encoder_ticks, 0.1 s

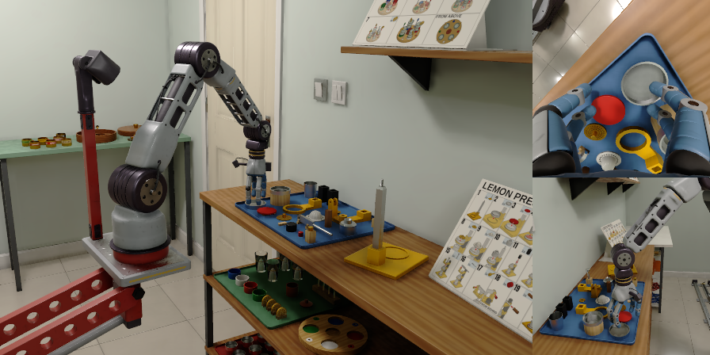R joints -15 29 108 0 43 -30, 809 137 875, -1 0 -100, 71 70 -1, 80, tips 18 -49 147, 18 47 147, -18 47 147, -18 -47 147. Torso joints 346. Base. Camera -233 -1365 1449, 57 78 -26, 81 -58 1
1876,2383,3278,2049,2539,1711,80,18,-49,147,18,47,147,-18,47,147,-18,-47,147,346,0,0,2048

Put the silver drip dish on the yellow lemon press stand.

1848,2421,3233,2054,2540,1839,80,18,-48,147,18,48,147,-18,48,147,-18,-48,147,346,0,0,2048
